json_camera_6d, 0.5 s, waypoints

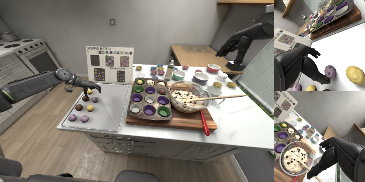R 320 -112 325, 0 72 70, 11 -69 71, 81, tips 13 -10 103, 18 89 104, 3 90 105, -11 90 102, -24 88 86. L -294 18 618, 0 72 70, -86 36 -37, 72, tips 12 3 104, 20 -82 105, 5 -82 105, -8 -34 56, -18 -33 50. Base. Camera 1439, 0 -71 -70
{"right": {"position": [0.320, -0.112, 0.325], "rotation": [-0.994, -0.074, 0.075, 0.105, -0.695, 0.712], "gripper": 0.081, "thumb": [0.013, -0.010, 0.103], "index": [0.018, 0.089, 0.104], "middle": [0.003, 0.090, 0.105], "ring": [-0.011, 0.090, 0.102], "little": [-0.024, 0.088, 0.086]}, "left": {"position": [-0.294, 0.018, 0.618], "rotation": [0.519, 0.595, -0.614, -0.855, 0.365, -0.369], "gripper": 0.072, "thumb": [0.012, 0.003, 0.104], "index": [0.020, -0.082, 0.105], "middle": [0.005, -0.082, 0.105], "ring": [-0.008, -0.034, 0.056], "little": [-0.018, -0.033, 0.050]}, "base": [0.000, 0.000, 0.000]}

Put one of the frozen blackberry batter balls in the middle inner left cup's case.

{"right": {"position": [0.320, -0.112, 0.325], "rotation": [-0.994, -0.074, 0.075, 0.106, -0.694, 0.712], "gripper": 0.081, "thumb": [0.013, -0.010, 0.103], "index": [0.018, 0.089, 0.104], "middle": [0.003, 0.090, 0.105], "ring": [-0.011, 0.090, 0.102], "little": [-0.024, 0.088, 0.086]}, "left": {"position": [-0.305, 0.036, 0.635], "rotation": [0.519, 0.597, -0.611, -0.855, 0.361, -0.373], "gripper": 0.072, "thumb": [0.013, 0.003, 0.104], "index": [0.020, -0.082, 0.105], "middle": [0.005, -0.082, 0.105], "ring": [-0.009, -0.034, 0.056], "little": [-0.017, -0.033, 0.050]}, "base": [0.000, 0.000, 0.000]}
